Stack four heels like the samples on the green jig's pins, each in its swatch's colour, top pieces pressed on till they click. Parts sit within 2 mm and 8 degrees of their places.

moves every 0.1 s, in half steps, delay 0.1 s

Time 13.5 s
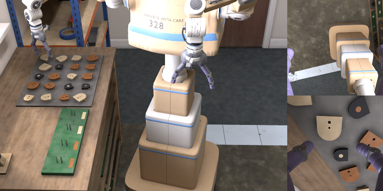C537 R356777707501600500583499444066t500459646i500541647e400682727 L537724561500600500404500529126t500575646i500426647e586644588

hold
hold
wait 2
R502496500
R504494500
R504494500
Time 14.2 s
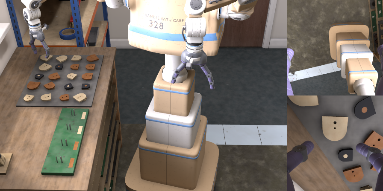C537 R355777708500600500583500444066t500459646i500541647e400682727 L538724561500600500404500529126t500575646i500426647e586643588

hold
hold
R504510504
R504526506
R507544510
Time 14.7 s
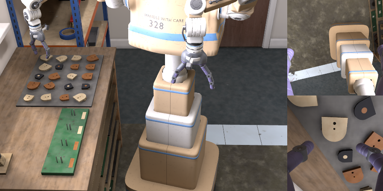C537 R355778709500600500583500444066t500459646i500541647e400682727 L538724561500600500404500529126t500575646i500426647e586643588

R507556512
R507550510
R507534508
R506516504
hold
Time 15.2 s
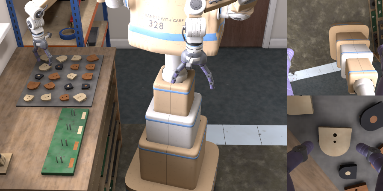C537 R356791711500600500583500444066t500459646i500541647e398686724 L537724561500600500404500529126t500575646i500426647e586643588

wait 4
R502496502
hold
hold
R502508502
R502520502
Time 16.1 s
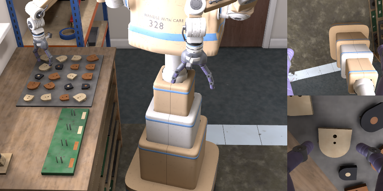C537 R356791711500600500583500444066t500459646i500541647e398686724 L538724561500600500404500529126t500575646i500426647e586643588

R502526502
R502522502t500505500i500495500
R502514500500500502500
R502506500t500505500i500495500
Rt500505500i500495500
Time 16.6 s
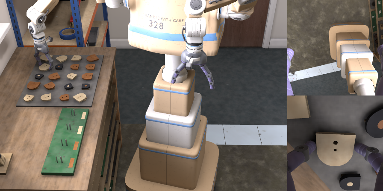C537 R356797711500600500583500444058t500463646i500537647e396688721 L537724561500600500404500529126t500575646i500426647e586643588

Rt500505500i500495500
Rt500501500i500498500
R502494502t500504499i500492499
R502480502t500505499i500490498
R504464498t500506499e507494518
R507444485500504500500t500507499
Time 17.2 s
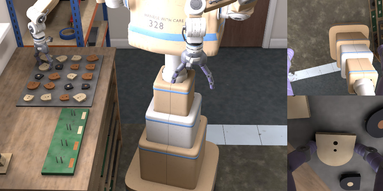C537 R356796711499600500583500444054t500465646i500535647e397688722 L537724561500600500404500529126t500575646i500426647e586643588

R512432467500508500500
R519446430500516500500
R526472396500522500500
R529488376500528498500
R529494376500530498500
